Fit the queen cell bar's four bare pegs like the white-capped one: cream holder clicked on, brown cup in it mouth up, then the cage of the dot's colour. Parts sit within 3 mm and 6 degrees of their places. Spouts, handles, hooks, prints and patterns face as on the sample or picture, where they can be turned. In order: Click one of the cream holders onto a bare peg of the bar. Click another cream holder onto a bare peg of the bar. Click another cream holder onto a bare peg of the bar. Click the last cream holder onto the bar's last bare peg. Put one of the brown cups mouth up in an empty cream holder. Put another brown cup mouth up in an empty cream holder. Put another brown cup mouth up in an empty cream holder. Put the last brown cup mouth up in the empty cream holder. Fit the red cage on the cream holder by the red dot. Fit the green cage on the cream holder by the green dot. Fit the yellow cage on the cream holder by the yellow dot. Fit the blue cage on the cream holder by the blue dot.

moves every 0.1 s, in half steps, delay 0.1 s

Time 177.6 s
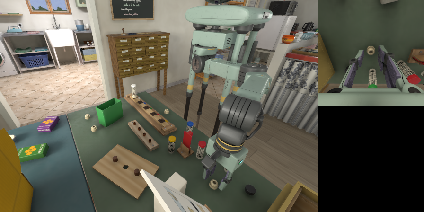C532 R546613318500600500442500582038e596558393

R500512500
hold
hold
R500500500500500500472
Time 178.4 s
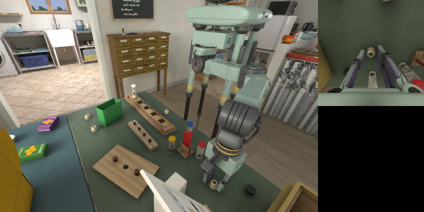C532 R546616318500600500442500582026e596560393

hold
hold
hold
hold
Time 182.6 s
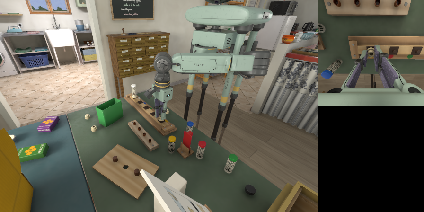C532 R505607393500600500442500582018e596546396

R500528500
R500534500
R500538500
R500542500
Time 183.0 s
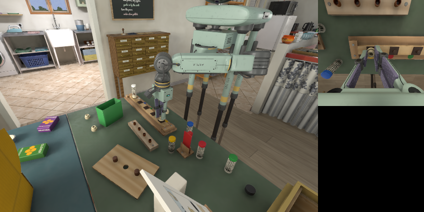C532 R505607393500600499442501582018e596546396

R500530500
R499502498500500500500
hold
hold
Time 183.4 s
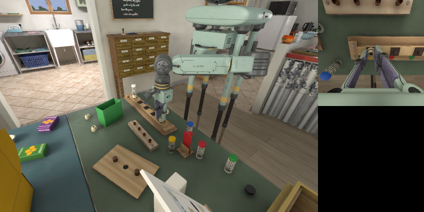C532 R505608393500600500442500582018e596547396

hold
hold
R497502499500500500510
hold
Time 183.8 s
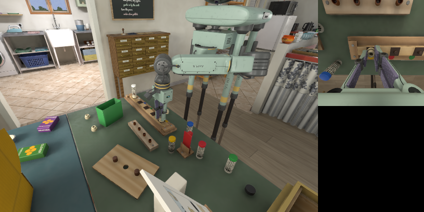C532 R505608393500600500442500582018e596547396

hold
hold
R502496499500500500510
R502490499
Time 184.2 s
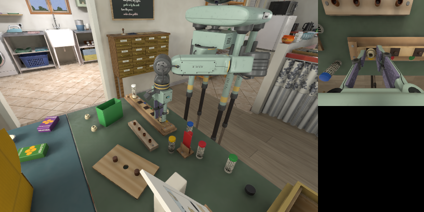C532 R505608393500600500442500582031e596547396

R501482506
R504474521
R512478541
R520492564
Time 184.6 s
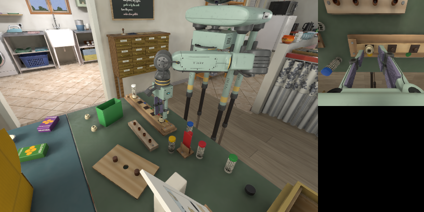C532 R506604396500600500442500582038e596545397

R522504581
R523512585
R522518578
R519522562
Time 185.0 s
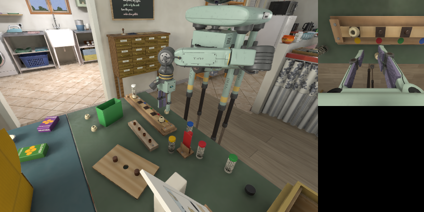C532 R511605412500600499442501582038e600542399

R512522545
R507520526
R502514513
hold
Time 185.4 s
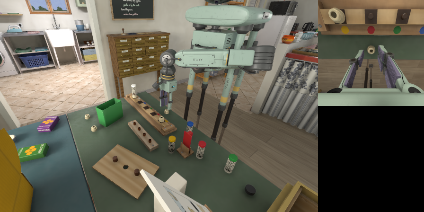C532 R513610421500600499442501582038e601542399

R500502500
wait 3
R502508499
R504518498
R504524498
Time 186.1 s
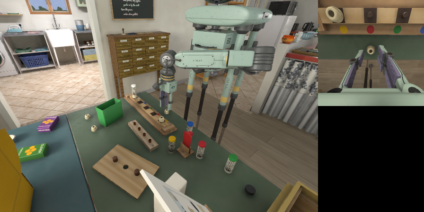C532 R513611421500600500442500582038e601544399

R500522500
R498516501
R500510500
hold
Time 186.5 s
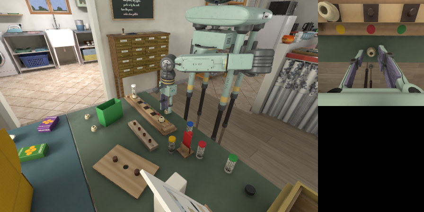C532 R513615421500600500442500582038e600545398

R500502500
R500500500500500500472
R500500500
hold
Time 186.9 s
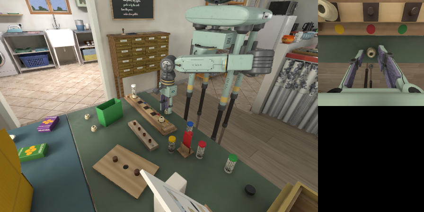C532 R513616421500600500442500582035e600545398

hold
hold
hold
hold
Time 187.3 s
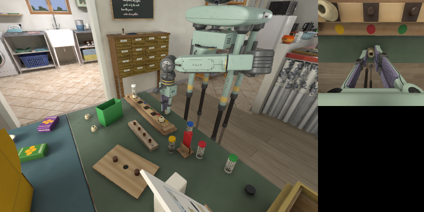C532 R513616421500600500442500582018e600545398

hold
hold
hold
hold
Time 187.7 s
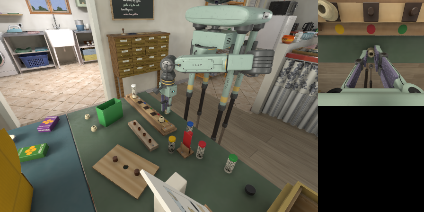C532 R513616421500600500442500582018e600545398

R500492500
R496482497
R483468489
R468462478
R450456465
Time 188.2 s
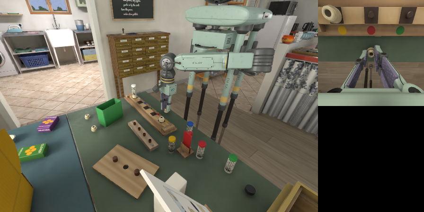C532 R511611419500600500442500582018e598543398

R440456457
R440464457
R449476463
R464490474
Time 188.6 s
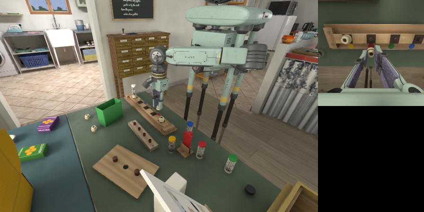C532 R501604412501600500442500582018e590540396

R479502486
hold
R497502499
hold
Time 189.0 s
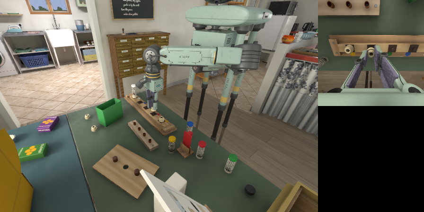C532 R495603408500600500442500582018e585540395

hold
hold
R500508500
R500518500
R500522500e501520493
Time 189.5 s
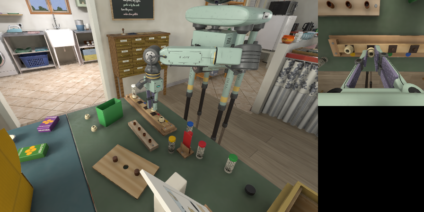C532 R495604408500600500442500582018e585541395

R500520500e499518494
R500518500e503510496
R500518500
R500522500
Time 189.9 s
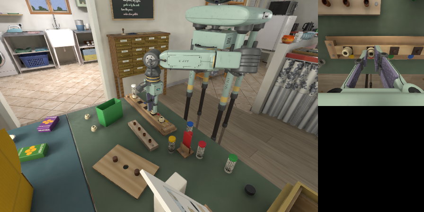C532 R495607408500600499442500582018e585543394

R500528500
R500534500
R500532500
R499502498
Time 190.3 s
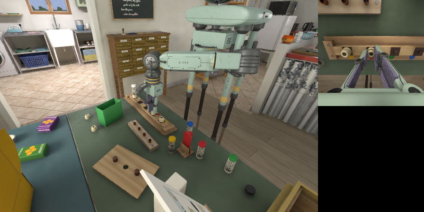C532 R495609408500600500442500582018e585544394

hold
hold
hold
hold
R499502498500500500510
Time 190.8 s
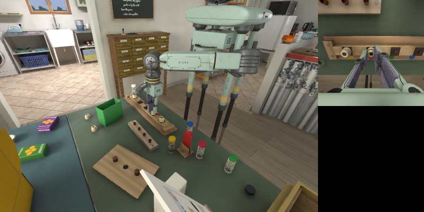C532 R495609408500600500442500582018e585544394

hold
hold
hold
R498498501500500500510
